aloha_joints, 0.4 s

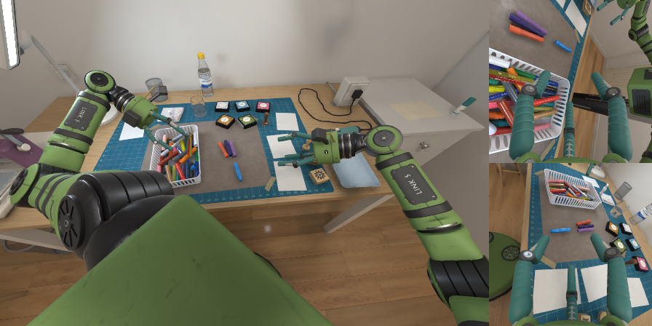R joints 62 11 -60 81 -71 69 -115, 426 157 150, -35 81 -46, 35 57 74, 72. L joints -45 56 69 96 -55 106 10, 264 450 161, 29 -76 -58, 17 -55 82, 72. Torso joints 629. Camera 107 47 527, 46 38 -80, 63 -77 0
[-0.791, 0.973, 1.199, 1.674, -0.959, 1.849, 0.173, 0.70, 1.074, 0.190, -1.053, 1.412, -1.246, 1.211, -1.999, 0.71, 0.629]

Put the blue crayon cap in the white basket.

done
